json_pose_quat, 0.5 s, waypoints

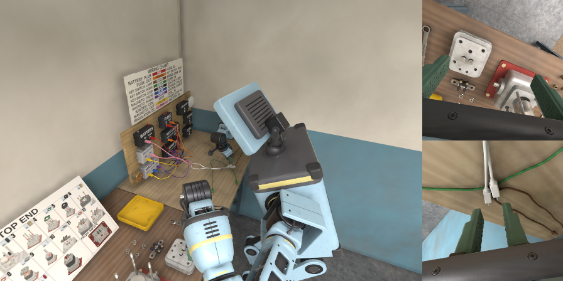R 307 -350 69, -34 -30 -89, 67 -74 0, 27. L 340 336 229, 0 0 -100, -1 100 0, 110. Base. Camera 229 747 870, 15 -84 -52, -98 -20 4
{"right": {"position": [0.307, -0.350, 0.069], "rotation": [0.082, 0.907, 0.349, -0.219], "gripper": 0.027}, "left": {"position": [0.340, 0.336, 0.229], "rotation": [0.000, -0.004, 1.000, 0.001], "gripper": 0.110}, "base": [0.000, 0.000, 0.000]}

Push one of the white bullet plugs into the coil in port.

{"right": {"position": [0.289, -0.358, 0.058], "rotation": [0.072, 0.920, 0.316, -0.220]}}
